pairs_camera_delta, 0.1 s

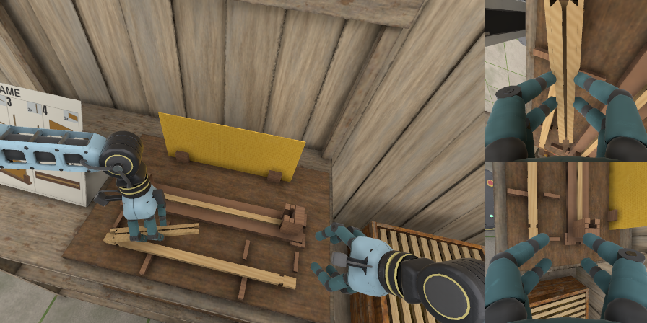R 161 176 487, -39 14 91, 22 -95 24, 40, tips 19 -28 131, 19 28 131, -19 28 131, -19 -28 131. L -210 162 599, 4 79 61, -5 -61 79, 18, tips 19 16 130, 19 -18 131, -19 -18 131, -19 16 130. Base. Camera 679, 7 -62 -78

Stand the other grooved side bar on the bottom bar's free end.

R: position x=+0 y=+0 z=+0 grip=+1 thumb thumb_x=+0 thumb_y=-1 thumb_z=+0 index index_x=+0 index_y=+0 index_z=+0 middle middle_x=+0 middle_y=+0 middle_z=+0 ring ring_x=+0 ring_y=+0 ring_z=+0 | L: position x=+53 y=+13 z=-45 rotation rx=-14.5 ry=-6.1 rz=-14.5 grip=-14 thumb thumb_x=+0 thumb_y=-19 thumb_z=-9 index index_x=+0 index_y=+30 index_z=-16 middle middle_x=+0 middle_y=+30 middle_z=-17 ring ring_x=+0 ring_y=-30 ring_z=-16 | base forward=+0 left=+0 turn_left=+0.0
